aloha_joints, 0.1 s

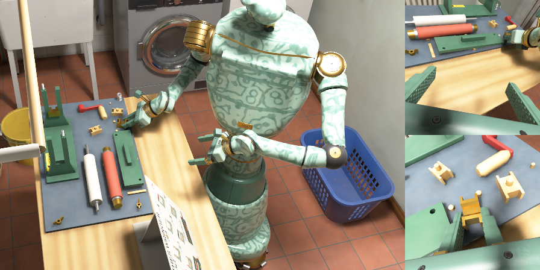R joints -41 5 17 128 -10 -80 -81, 164 -488 34, 20 -74 -64, -97 -26 0, 27. L joints 63 21 -91 110 70 -36 8, 330 -136 173, 0 -85 -53, -100 -1 1, 110. Torso joints 437. Base. Camera 1549 125 1532, -69 -14 -71, -29 95 9
[1.099, 0.368, -1.584, 1.914, 1.224, -0.626, 0.143, 1.00, -0.720, 0.079, 0.299, 2.240, -0.175, -1.403, -1.415, 0.25, 0.437, 0.000, 0.000, 0.000]

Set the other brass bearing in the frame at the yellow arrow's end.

[1.099, 0.368, -1.584, 1.915, 1.224, -0.626, 0.143, 1.00, -0.727, 0.076, 0.313, 2.286, -0.142, -1.435, -1.435, 0.00, 0.437, 0.000, 0.000, 0.000]
